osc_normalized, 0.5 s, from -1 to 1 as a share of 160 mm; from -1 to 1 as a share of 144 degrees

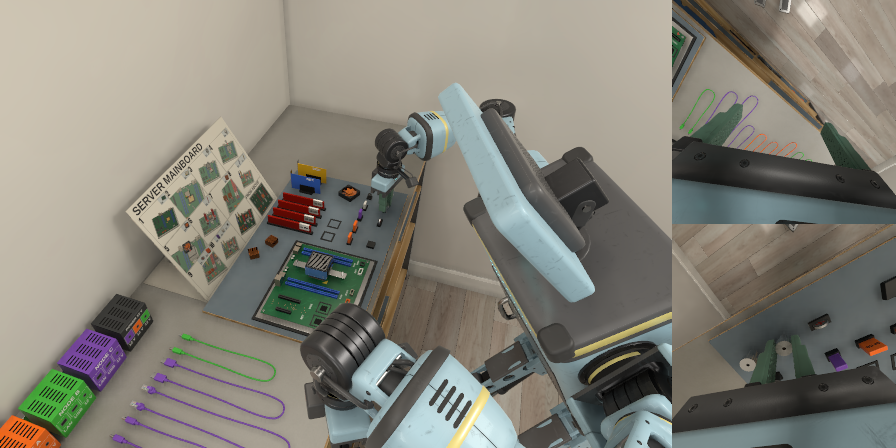R 247 -524 39, 0 0 -100, 70 71 0, 21. L 526 199 299, 0 0 -100, 0 100 0, 110. Base. Camera 585 462 947, -14 -71 -69, -98 18 0

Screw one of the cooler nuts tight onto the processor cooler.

[0.007, 0.004, 0.094, 0.000, 0.000, 0.000, 0.81, 0.000, 0.000, 0.000, 0.000, 0.000, 0.000, -1.00, 0.000, 0.000, 0.000]
